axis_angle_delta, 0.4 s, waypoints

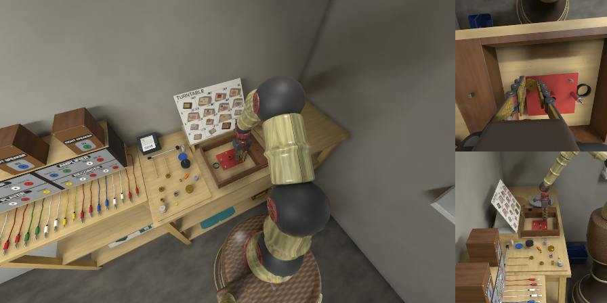R 530 -140 65, 0 0 -100, -1 100 0, 25. Base. Camera 45 160 899, 54 -24 -80, -41 -91 0

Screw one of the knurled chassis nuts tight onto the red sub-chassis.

position: 0.0 -0.1 0.0; rotation: -0.01 0.03 -1.00 2.2; gripper: 2.0
base: 0.1 -0.1 0.0
